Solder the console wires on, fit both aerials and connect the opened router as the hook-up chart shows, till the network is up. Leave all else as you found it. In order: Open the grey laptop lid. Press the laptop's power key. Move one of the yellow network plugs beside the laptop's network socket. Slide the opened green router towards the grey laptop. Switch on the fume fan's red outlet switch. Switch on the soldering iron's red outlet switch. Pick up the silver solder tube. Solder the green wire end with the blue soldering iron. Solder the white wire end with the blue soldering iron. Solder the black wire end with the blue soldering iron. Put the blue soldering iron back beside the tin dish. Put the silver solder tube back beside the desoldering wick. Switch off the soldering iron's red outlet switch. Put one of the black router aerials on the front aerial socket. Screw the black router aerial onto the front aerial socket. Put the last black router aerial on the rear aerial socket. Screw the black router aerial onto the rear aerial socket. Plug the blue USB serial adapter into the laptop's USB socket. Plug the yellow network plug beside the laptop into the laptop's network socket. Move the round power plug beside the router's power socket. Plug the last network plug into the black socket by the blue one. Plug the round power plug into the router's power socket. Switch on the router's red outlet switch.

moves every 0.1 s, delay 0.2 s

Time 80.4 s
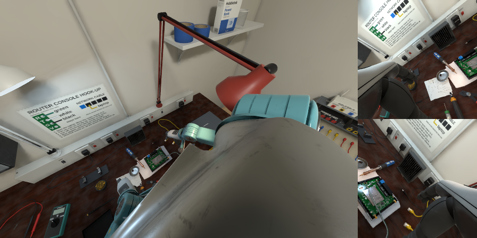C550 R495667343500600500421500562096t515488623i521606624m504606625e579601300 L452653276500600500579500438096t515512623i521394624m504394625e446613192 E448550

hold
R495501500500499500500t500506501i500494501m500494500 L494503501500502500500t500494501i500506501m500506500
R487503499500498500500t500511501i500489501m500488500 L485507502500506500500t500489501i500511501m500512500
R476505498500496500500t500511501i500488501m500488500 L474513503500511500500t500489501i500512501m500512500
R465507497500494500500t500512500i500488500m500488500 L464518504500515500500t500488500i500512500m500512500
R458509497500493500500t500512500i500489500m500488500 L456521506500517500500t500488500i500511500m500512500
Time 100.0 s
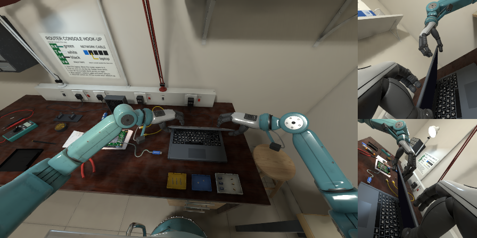C547 R551604335465591523424458550041t518523624i521579625m504579625e606594251 L496604339538590519419543460042t518477624i521421625m504421625e406591277 E503547

R502483520501503500500t499501500 L501484520500496500500t499500500
R502485521501503500500t498497500 L501485521500497500500t498503500
R502486521500504500500t497495501 L501486522500497500500t497506501
R502487522500504500500t496493501 L501487522500496500500t496507501
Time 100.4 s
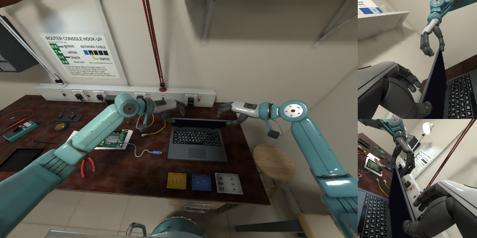C547 R552597344466591525427458553038t520526624i521579625m504579625e605591258 L497597347537590521421543456039t520475624i521421625m504421625e409588283 E503547

R502488522500503500500t495493501 L501488522500496500500t495507500
R502490523500503500500t495493500 L500490523501497500500t495506500
R502492524500503500500t495495500 L500491524501497500500t495505500
R502493524501504500500t495496499 L501493525500497500500t496504500
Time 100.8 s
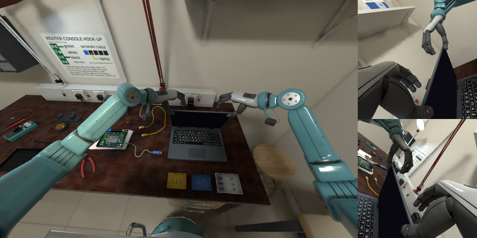C547 R553592353467591526429458557047t517518625i521579625m504579625e602588266 L498592357536590522423543453048t517483624i521421625m504421625e414584289 E503547

R503495524501504499500t496497499 L501494525500497500500t496503500
R502496525500503499500t496498499 L501496525500497501500
R502497525500503500500 L501497525501496501500
R502499525500503500500 L501499525501496500500t497499499
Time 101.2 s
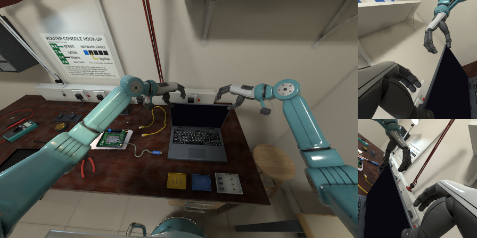C547 R553590364469591528432458560051t514513624i521579625m504579625e598584274 L498589367535591524425542449052t515487625i521421625m504421625e419580294 E503547

R502500524501503500500 L501500523500497500500
R501500521501503500500t499501500 L501500521500497500500t498498499
R501500515 L501500516
R501500507t500502501
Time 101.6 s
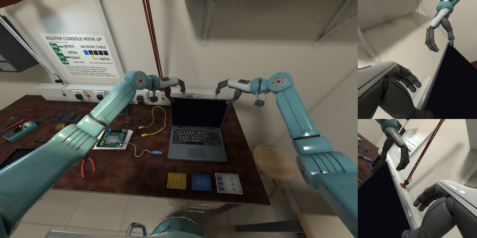C547 R554590374470591529435458563052t513512624i521579625m504579625e594580280 L498589377534591525428542445052t513487624i521421625m504421625e424576297 E503547

R501500497t500503501 L499499497t500498500
R501499487500499500500 L497499487500501500500t500497500
R506497481500498500500t501501500 L491498482500502500500t501498501
R515495479500497500500 L483495481500503500500t502500501
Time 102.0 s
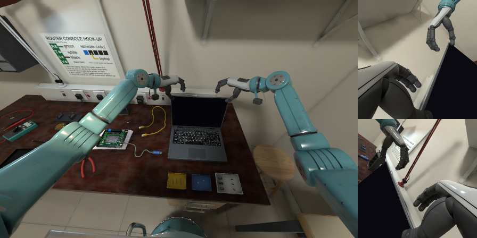C547 R555589373470591529435458563050t514514625i521579625m504579625e594580279 L498589377534591526428542446050t513486624i521421625m504421625e424577297 E503547

R519494481 L479494484500503500500
R517494485500498500500t501500500 L481495487
R511496490t501500500 L487497492
R506498496 L494498497
